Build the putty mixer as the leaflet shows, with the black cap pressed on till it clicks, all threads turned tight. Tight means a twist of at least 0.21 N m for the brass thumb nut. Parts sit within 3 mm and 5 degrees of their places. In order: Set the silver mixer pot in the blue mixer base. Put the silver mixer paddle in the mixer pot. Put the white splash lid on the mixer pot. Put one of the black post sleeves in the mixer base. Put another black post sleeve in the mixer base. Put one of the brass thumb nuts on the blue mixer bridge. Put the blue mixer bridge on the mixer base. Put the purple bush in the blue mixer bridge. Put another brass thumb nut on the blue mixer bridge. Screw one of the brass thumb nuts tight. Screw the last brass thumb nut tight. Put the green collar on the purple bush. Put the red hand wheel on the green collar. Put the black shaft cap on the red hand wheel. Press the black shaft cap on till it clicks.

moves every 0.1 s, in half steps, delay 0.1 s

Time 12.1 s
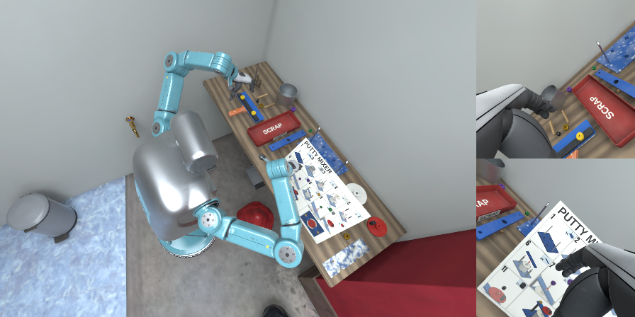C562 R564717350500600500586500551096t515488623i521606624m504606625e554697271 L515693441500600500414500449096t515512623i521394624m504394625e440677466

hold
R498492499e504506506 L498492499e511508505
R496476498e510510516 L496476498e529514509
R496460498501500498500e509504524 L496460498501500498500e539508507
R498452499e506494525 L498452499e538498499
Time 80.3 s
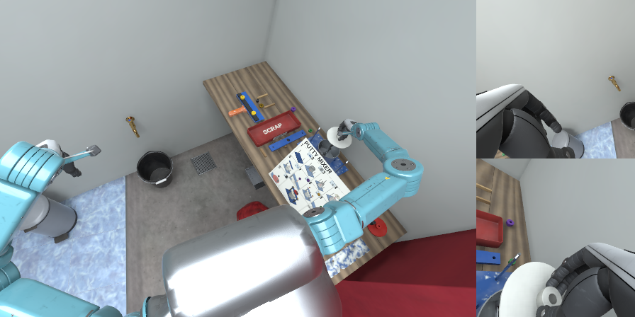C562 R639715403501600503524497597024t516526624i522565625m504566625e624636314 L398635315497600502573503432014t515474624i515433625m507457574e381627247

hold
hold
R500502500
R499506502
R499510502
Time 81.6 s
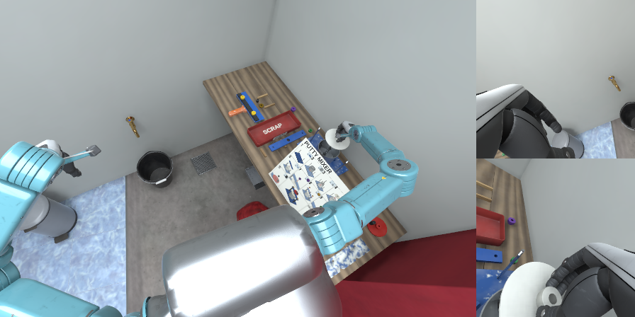C562 R639720404501600503524497597024t516526624i522565625m504566625e624639315 L397635315497600502573503432014t515474624i515433625m507457574e381627247

R500510500
R500510500
R500510500
R500510500
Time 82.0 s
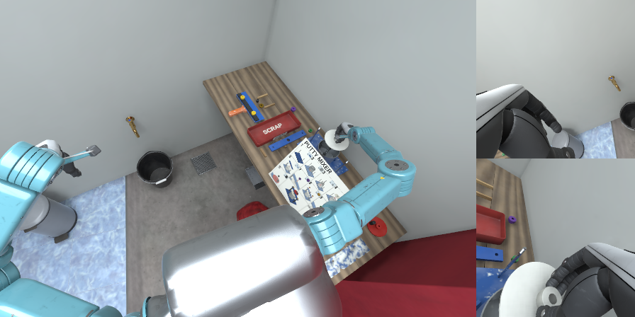C562 R639722404501600503524497597024t516526624i522565625m504566625e623640316 L397635315497600502573503432014t515474624i515433625m507457574e381627247

R501510498
R501510498
R500510500
R500512500
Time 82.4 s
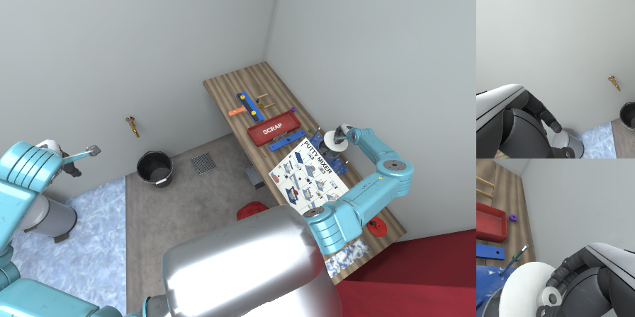C562 R639724403501600503524497597024t516526624i522565625m504566625e623642316 L397635315497600502573503432014t515474624i515433625m507457574e381627247

R500512500
R500510500
R500510500
R500508500
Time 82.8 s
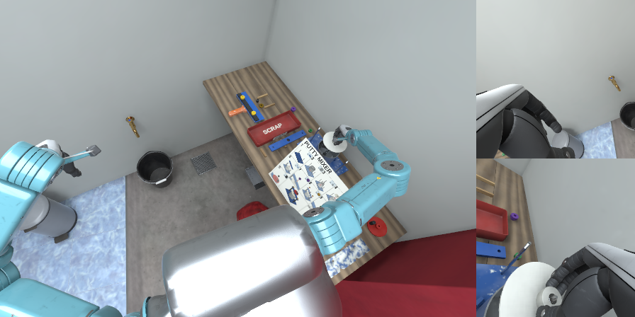C562 R639727404501600503524497597024t516526624i522565625m504566625e623644317 L397635315497600502573503432014t515474624i515433625m507457574e381627247

hold
Rt501520494m500492498
hold
hold
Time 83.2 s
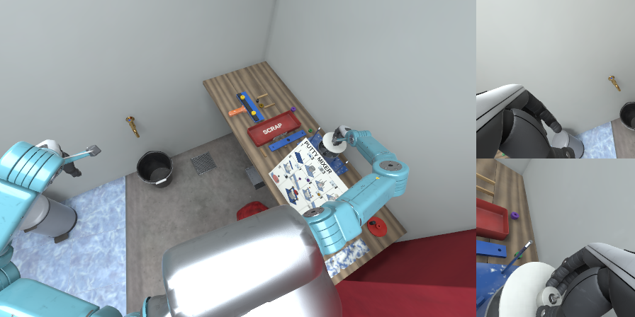C562 R639728404501600503524497597024t515526624i522565625m504566625e622644317 L397635315497600502573503432014t515474624i515433625m507457574e381627247

R498520499
R498540499
R499556497
R501558498
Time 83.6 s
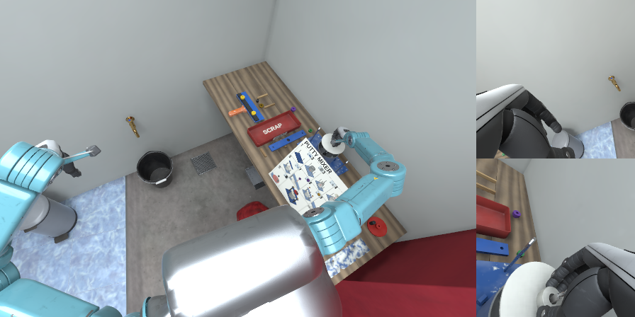C562 R639732403501600503524497597024t515526624i522565625m504566626e621647318 L397635314497600502573503432014t515474624i515433625m507457574e381627247

R500552500
R500538500
R500520500
hold
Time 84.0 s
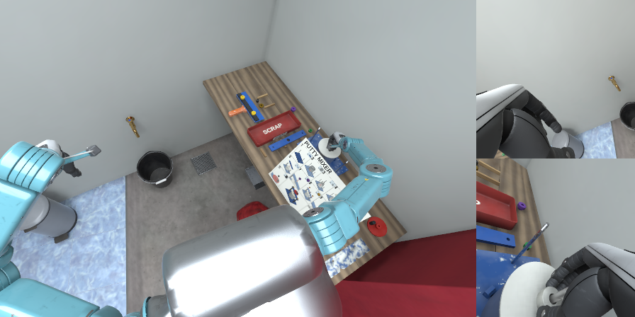C562 R639742403501600503524497597024t515526624i522565625m504566626e618656320 L397635315497600502573503432014t515474624i515433625m507457574e381627247

hold
hold
Rt501510498i499494499m500496499
Rt501500500i500499500m500499500
Rt500499500i500501500m500501500
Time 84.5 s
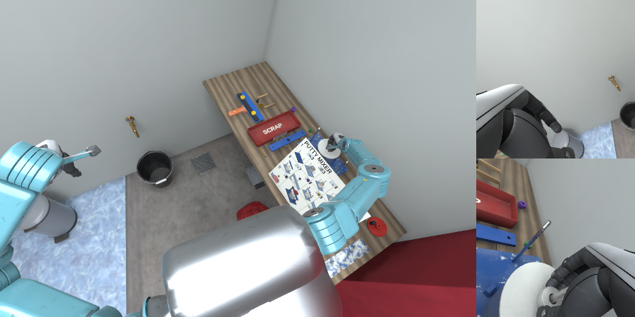C562 R639743403501600503524496597024t515526624i522565625m504566626e618657320 L397635315497600502573503432014t515474624i515433625m507457574e381627247

R500502500t500499500i500502500m500502500
Rt500499500i500502500m500503500
Rt500498500i500503500m500503500
Rt500492500i500508500m500508500
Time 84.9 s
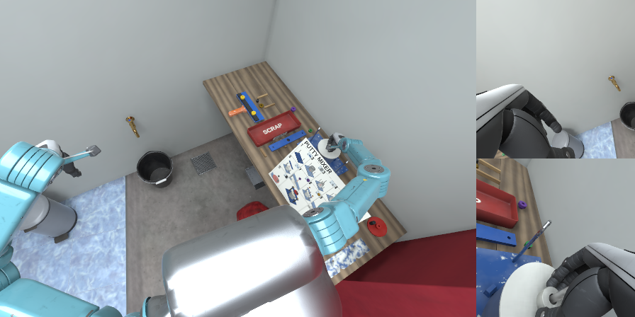C562 R639743403501600503524497597029t515524625i522567625m504569626e618657320 L397635314497600502573503432014t515474624i515433625m507457574e381627247

Rt500491500i500510500m500509500
Rt500494500
hold
hold
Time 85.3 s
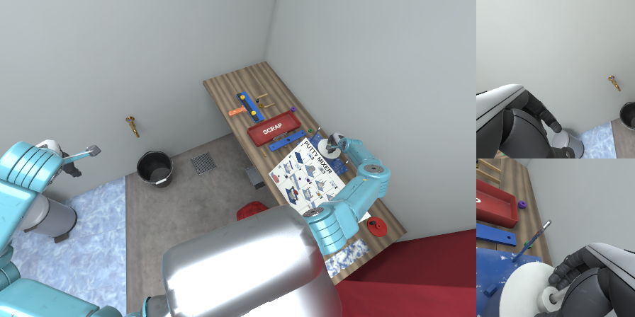C562 R639743403501600503524497597046t515516625i522576625m504577626e618657320 L397635315497600502573503432014t515474624i515433625m507457574e381627247

Rm500500499
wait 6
R500486500
R500464500
R500438500
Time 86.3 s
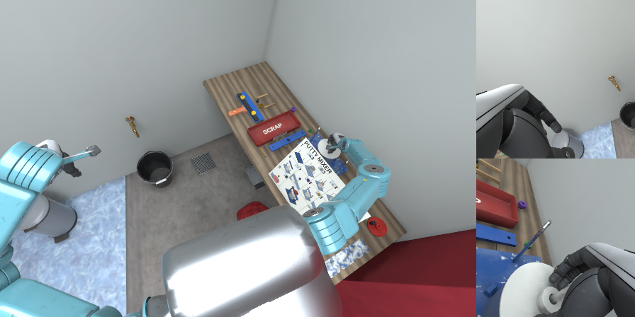C562 R639742403501600503524497597047t515516625i522578625m504578625e618656320 L397635315497600502573503432014t515474624i515433625m507457574e381627247

R500416500
R500408500
R500416500
R498440499
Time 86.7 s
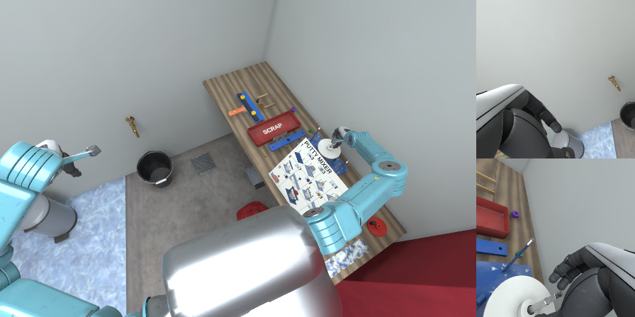C562 R639727403501600503524496597047t515516625i522578625m504578625e623643317 L397635314497600502573503432014t515474624i515433625m507457574e381627247

R497470501
hold
R500502500
hold
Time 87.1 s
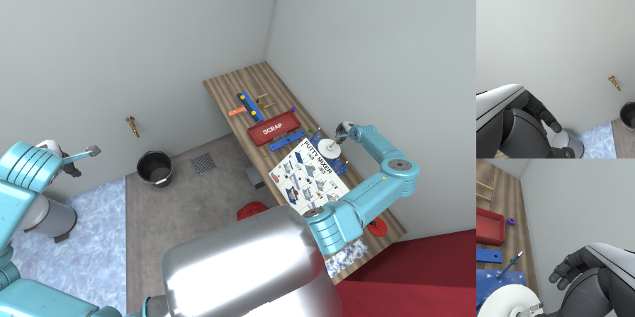C562 R639719403501600503524497597047t515516625i522578625m504578625e624638315 L397635314497600502573503432014t515474624i515433625m507457574e381627247

Ri499500500
Rt500497501i499504501m500495499
Rt500489501i497513501m500483489
Rt500479500i496522500m501470471
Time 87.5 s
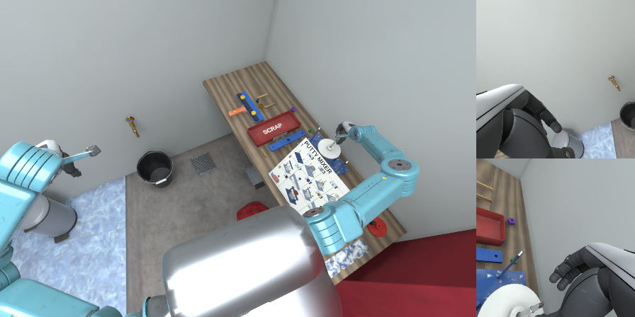C562 R639719403501600503524497597049t515514625i521580626m504575624e624638315 L397635314497600502573503432014t515474624i515433625m507457574e381627247

Rt500476498i495523497m502471455
Rt500482497m502485464
Rm501495479
Rm501499492
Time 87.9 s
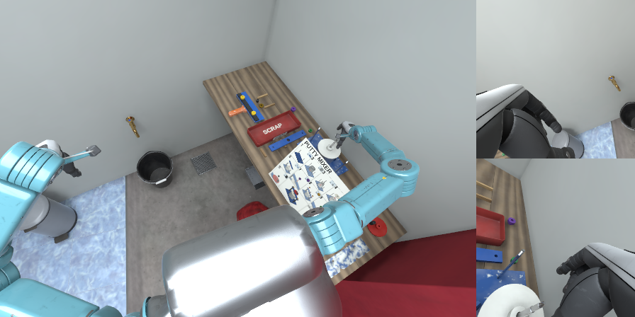C562 R639719403501600503524497597068t515490624i516602625m506544579e624638315 L397635314497600502573503432014t515474624i515433625m507457574e381627247

hold
hold
R502496484500492500500t500510501i499496500
R506490464500482500500t500516501i499490500
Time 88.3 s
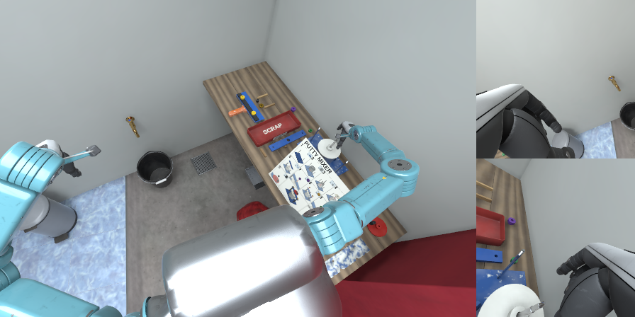C562 R639719403501600503523497597069t515488623i515601625m507543574e624638315 L397635315497600502573503432014t515474624i515433625m507457574e381627247

R512484442500474500500t500516501i500490500
R517484429500468500500t500514501
R518492421500466500500t500514500i500493499
R516504420500464500500t500513500i500489500
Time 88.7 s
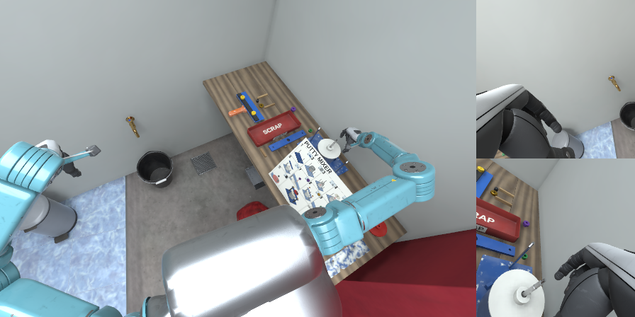C562 R642716391501600504504496600045t515507624i515590626m507543574e627630309 L397635314497600502573503432014t515474624i515433625m507457574e381627247

R517512418498462499500i500489500e527524429
R517516417499460502500t500503500i500494500e525540424
R515518416499460502500t500502500i500495500e520546426
R515518416500462500500t500499500i500498500e514544430
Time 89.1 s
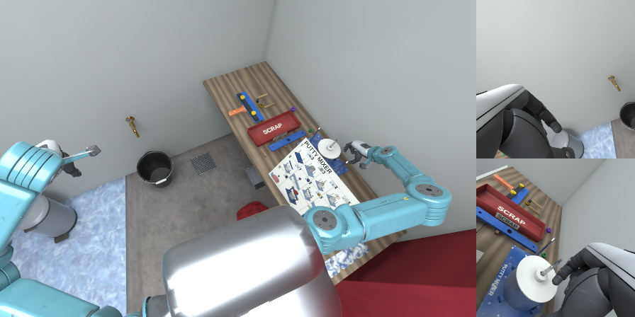C562 R645719374499600504478496597029t515517624i515579626m507543574e632633294 L397635315497600502573503432014t515474624i515433625m507457574e381627247

R515518416500462500500t501506499i501491499m500500498e508548435 Le500500500
R515520416500462500500t500499500i500499500m499500500e503546443
R517520417498462499500t500507499i500492499m500500499e499542452
R517516417498462499500t500499500i500502500m500500501e498540461
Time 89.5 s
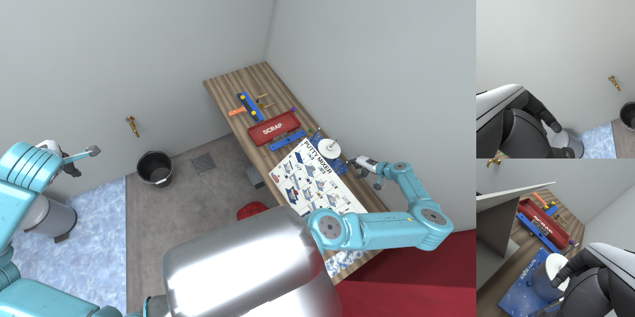C562 R648723356499600504452496588024t515519624i516573625m506543574e634643280 L397635314497600502573503432014t515474624i515433625m507457574e381627247

R517516417499462502500i500502500
R517518417499462502500
R516518420498464499500
R514516426498466499500
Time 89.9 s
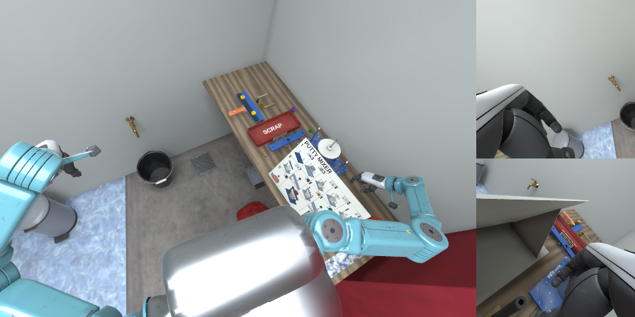C562 R651726339497600503430496572025t515519624i515575625m506543574e633650272 L398635314497600502573503432014t515474624i515433625m507457574e381627247

R512512440500472500500
R508508456499480502500
R506506474
R504502491498496499500
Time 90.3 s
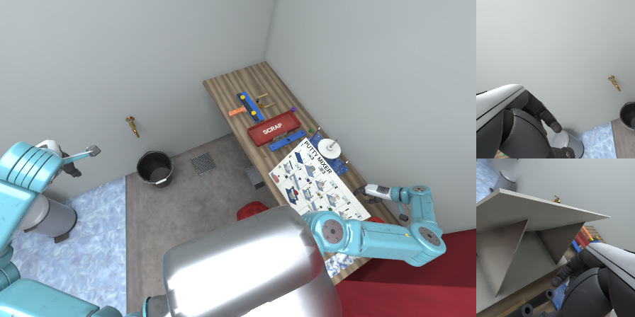C562 R654729327497600503419496558025t515519624i515575625m506543574e633652270 L397635314497600502573503432014t515474624i515433625m507457574e381627247

R500500500
hold
hold
R502518501
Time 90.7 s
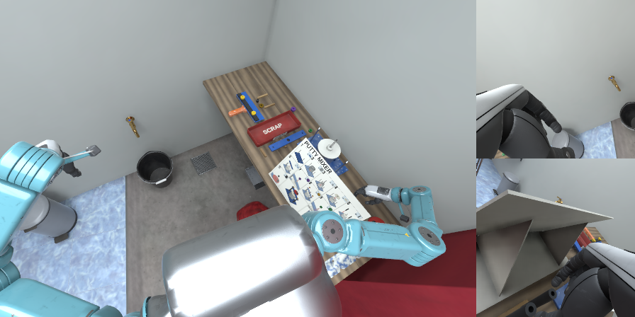C562 R654729327497600502418496557025t515519624i515575625m506543574e633652270 L397635315497600502573503432014t515474624i515433625m507457574e381627247

R502536501t500505500i500495500m500500499e492534510
R499548502t500501500i500498500m500501500
R499552502t500504500i500496500
R500546500500500500500t500511498i501490498m500500498e487542516
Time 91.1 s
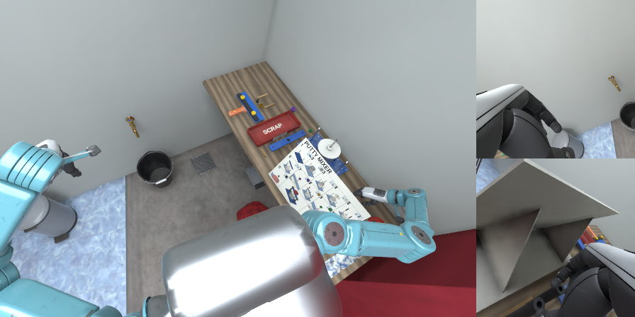C562 R654736327497600502418496557022t515521624i515572625m506544574e632657272 L398635315497600502573503432014t515474624i515433625m507457574e381626247

R500536500t500501500i500498500m500499500e487542512
R500520500t500498501i500502501m500500501
hold
hold
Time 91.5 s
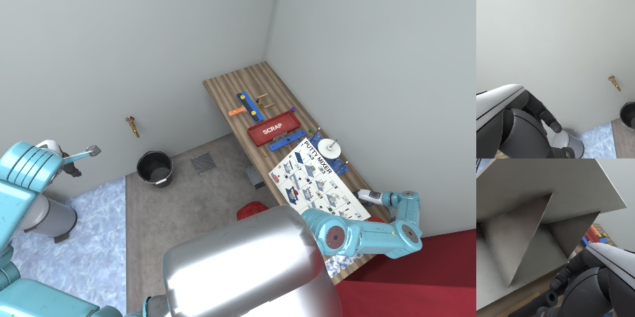C562 R654743327497600502418496557018t515524624i516570626m506543574e629665275 L397635315497600502573503432014t515474624i515433625m507457574e381627247

R500500500
hold
Rt500506500i500493500
hold
Rt500506500i500493500
Rt500505500i500493500
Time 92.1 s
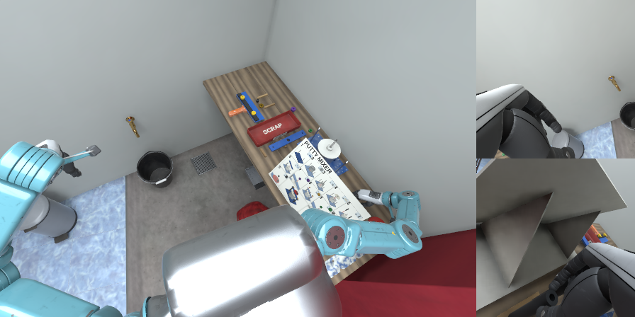C562 R654743327497600502418496557013t515527625i516566626m506544574e629665275 L397635315497600502573503432014t515474624i515433625m507457574e381627247

Rt500505500i500493500
Ri500492500
Rt500501500i500496499
Rt500507498i501492497m500500499
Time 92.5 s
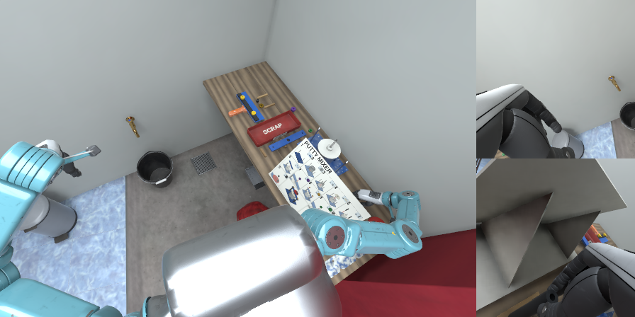C562 R654743327497600502418496557007t515530625i515560627m506544575e629665275 L397635315497600502573503432014t515474624i515433625m507457574e381627247

Rt501514496i502487495m500500497
Rt502518494i503484494
Rm500500497
Rt502517495i503483494m500500497
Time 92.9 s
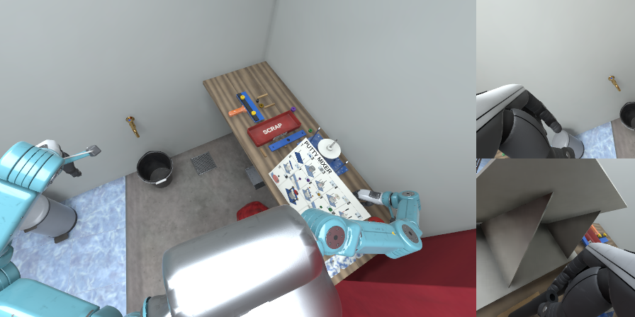C562 R654743327497600502418496557005t515531624i516559626m506544572e629665275 L397635315497600502573503432014t515474624i515433625m507457574e381627247

Rm500500497
Rm500500497
hold
R500496500m500500497
R500478500
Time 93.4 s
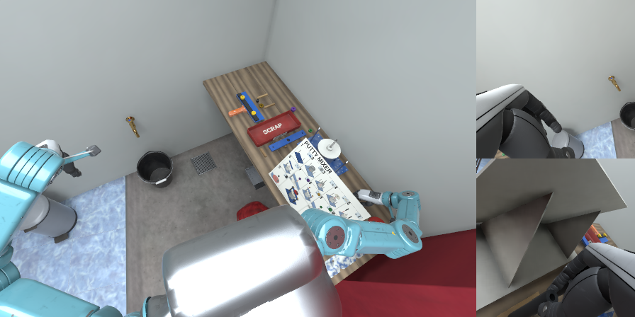C562 R654743327497600502418496557005t515531624i516559626m507544568e629665275 L397635315497600502573503432014t515474624i515433625m507457574e381627247

R499456502
R500432506500502500500m500500497
R500416511500506500500
R500406517500508500500
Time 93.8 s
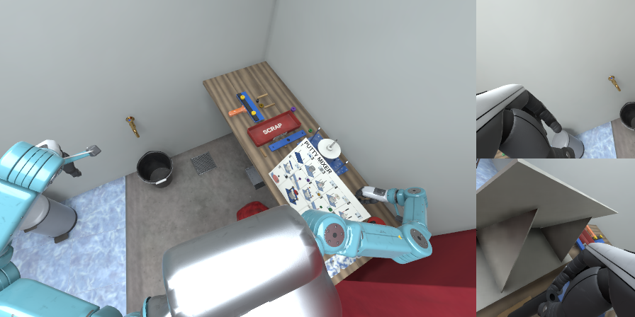C562 R654732328497600502419496558006t515531624i516559626m507544565e631660271 L397635314497600502573503432014t515474624i515433625m507457574e381627247

R499402525502510501500
R499408540501516503500
R500422556499522502500
R500444573500528500500e508468524
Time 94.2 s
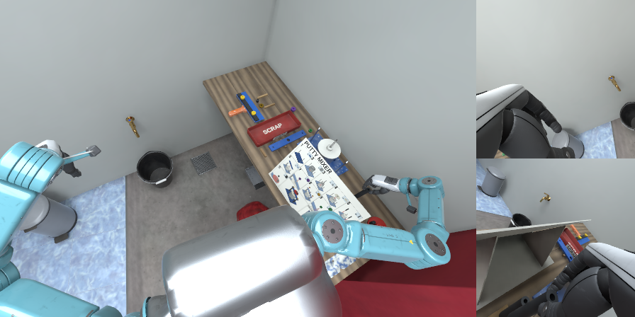C562 R654713335497600503425496566006t515531624i516559626m507544564e633650267 L397635314497600502573503432014t515474624i515433625m507457574e381627247

R497462585500532500500
R497474591502536501500
R499478590502536501500
R499478590501536498500
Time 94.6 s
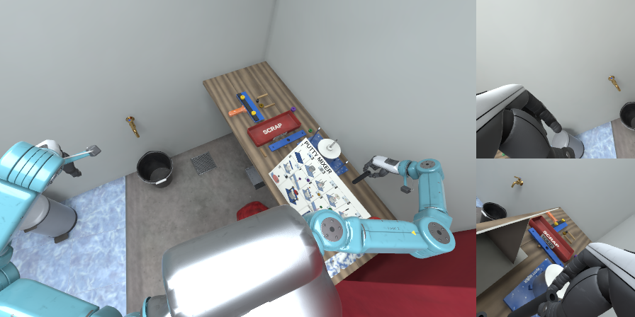C562 R653705352497600503442496582006t515531624i516559626m507544564e634645274 L397635315497600502573503432014t515474624i515433625m507457574e381626247

R498478589501536498500
R497482585501534498500
R498484577502530501500
R500490562502524501500
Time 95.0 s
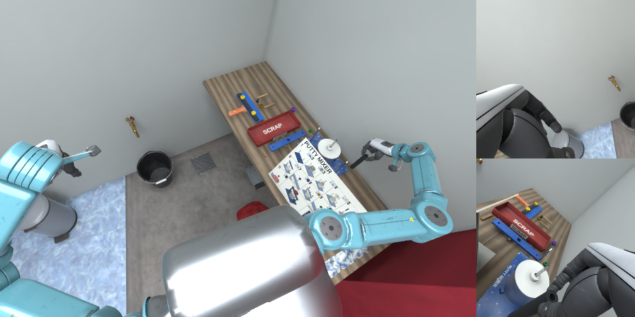C562 R653701370499600503464496593006t515531624i516559626m507544564e634642283 L397635315497600502573503432014t515474624i515433625m507457574e381627247

R500494545500518500500
R501498524501510498500
hold
hold
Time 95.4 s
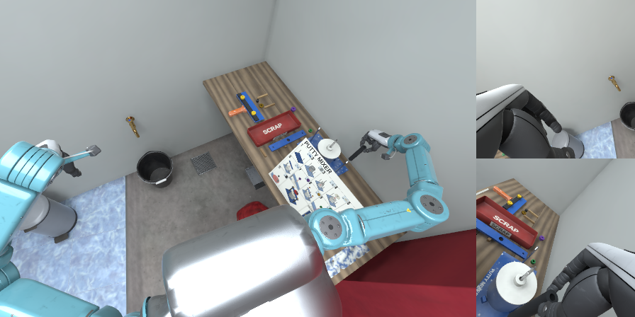C562 R653700378499600504474496597006t515531624i516559626m507544564e633640290 L397635315497600502573503432014t515474624i515433625m507457574e381626246

hold
hold
R500502500
R500506500
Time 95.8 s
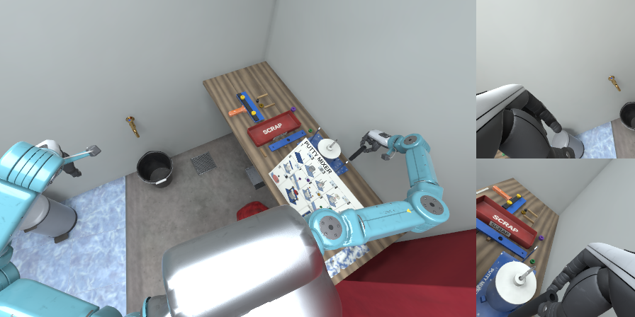C562 R653700378499600504474496596006t515531624i516559626m507544564e633640290 L397635315497600502573503432014t515474624i515433625m507457574e381626246

R500510500
R499510502
R499510502
R502510501
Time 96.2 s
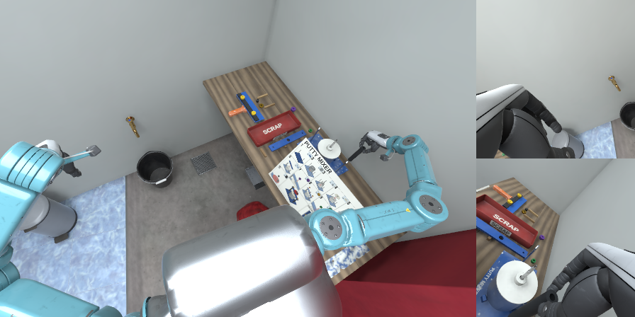C562 R653702378499600504474496596006t515531624i516559626m507544564e633641290 L397635314497600502573503432014t515474624i515433625m507457574e381626247

R502510501
R500512500
R498512499
R500510500
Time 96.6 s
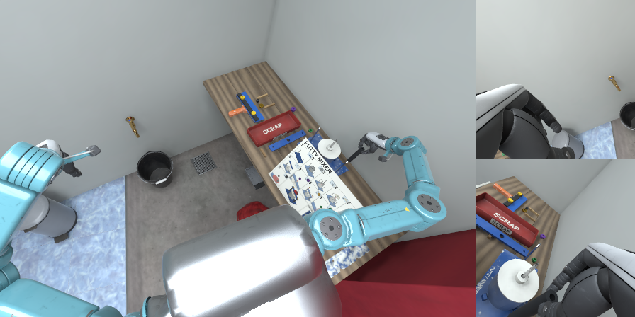C562 R653704378499600504474496596006t515531624i516559626m507544564e633641291 L397635315497600502573503432014t515474624i515433625m507457574e381626247

R500510500
R500510500
R500510500
R500512500
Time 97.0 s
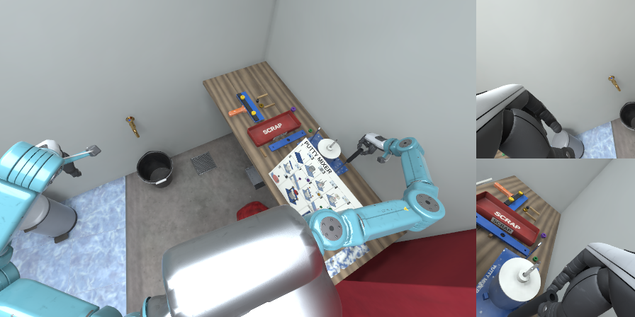C562 R653706378499600504474496596006t515531624i516559626m507544564e633642291 L397635315497600502573503432014t515474624i515433625m507457574e381626247

R500512500
R500510500
R500508500
hold
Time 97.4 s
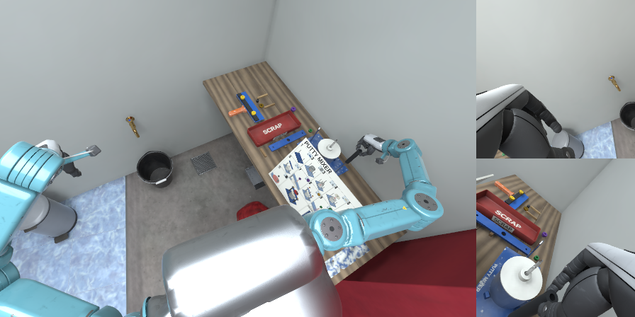C562 R653709378499600504474496596006t515531624i516559626m507544564e633643292 L397635315497600502573503432014t515474624i515433625m507457574e381626247

hold
hold
R500524500
R500548500t503517495i502484494m500501499
R499564502
